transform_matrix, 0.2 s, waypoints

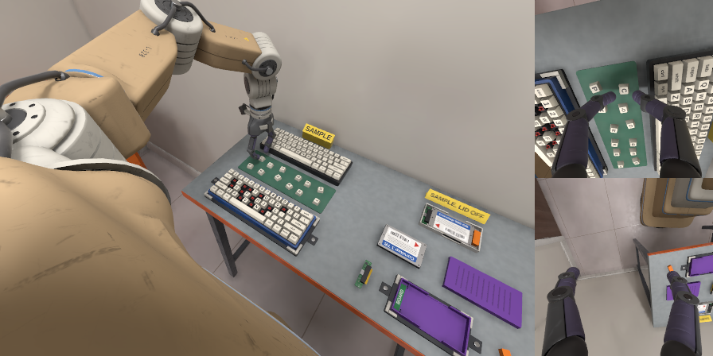R 326 -426 220, 0 0 -100, 0 100 0, 126, tips 0 -74 146, 0 74 147. L 425 480 37, 0 0 -100, 100 9 0, 23, tips 0 21 146, 0 -19 146. Base. Head 48 50. Camera 70 57 571, 43 48 -77, 74 -67 0
right matrix: -1.000 0.001 -0.002 0.326 0.001 1.000 0.000 -0.426 0.002 0.000 -1.000 0.220; gripper: 0.126; thumb: 0.000 -0.074 0.146; index: 0.000 0.074 0.147
left matrix: -0.094 0.996 -0.001 0.425 0.996 0.094 0.003 0.480 0.003 0.000 -1.000 0.037; gripper: 0.023; thumb: 0.000 0.021 0.146; index: 0.000 -0.019 0.146
base: 0.000 0.000 0.000
head: 0.837 0.874

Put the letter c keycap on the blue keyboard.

right matrix: -1.000 0.001 -0.001 0.326 0.001 1.000 0.001 -0.426 0.001 0.001 -1.000 0.220
left matrix: -0.111 0.994 -0.002 0.425 0.994 0.111 0.003 0.481 0.003 -0.001 -1.000 0.032; gripper: 0.024; thumb: 0.000 0.020 0.146; index: 0.000 -0.020 0.147
head: 0.835 0.873
